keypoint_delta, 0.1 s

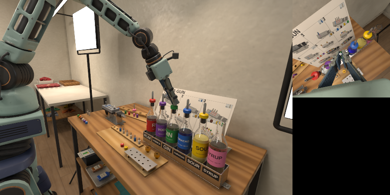R 121 159 602, 48 87 15, 30 0 -95, 7. Base. Camera 422, 0 24 97, 100 -1 0

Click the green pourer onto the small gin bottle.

R501511499499502493494502507 B500500500
